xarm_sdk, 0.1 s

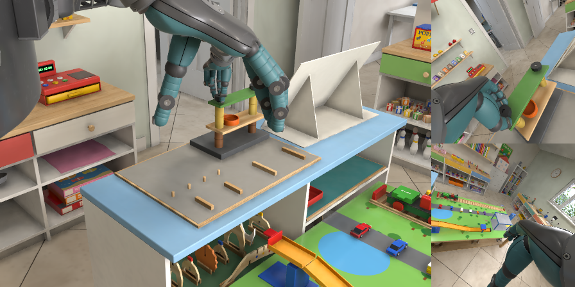R 388 -361 485, 0 0 -100, 100 0 0, 96, tips 15 -12 123, 21 106 124, 4 106 125, -13 107 122. L 461 469 193, 0 1 -100, 25 -97 -1, 25, tips 16 -26 125, 24 -67 125, 6 -66 125, -10 -40 66. Base. Camera 351 -829 682, 7 89 -44, 100 -7 1
right.set_servo_cartesian([388.0, -361.5, 484.9, -180.0, 0.0, 90.1])
right.set_gripper_position(850)
right.move_thumb(14.9, -12.0, 123.1)
right.move_index(21.1, 105.6, 124.2)
right.move_middle(4.0, 106.3, 125.3)
right.move_ring(-12.5, 106.7, 121.6)
left.set_servo_cartesian([461.2, 468.7, 193.3, -179.6, 0.0, 14.3])
left.set_gripper_position(224)
left.move_thumb(15.6, -26.0, 124.6)
left.move_index(23.9, -66.5, 125.2)
left.move_middle(6.0, -66.0, 125.5)
left.move_ring(-10.0, -40.2, 65.8)
base.move(0.0, 0.0, 0.0)

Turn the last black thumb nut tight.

right.set_servo_cartesian([387.6, -361.2, 485.0, -180.0, 0.0, 90.1])
left.set_servo_cartesian([461.2, 468.6, 193.3, -180.1, 0.1, -6.7])
left.set_gripper_position(69)
left.move_thumb(16.6, -42.0, 119.6)
left.move_index(22.8, -61.5, 123.2)
left.move_middle(6.0, -60.0, 122.5)
left.move_ring(-10.0, -40.2, 62.8)
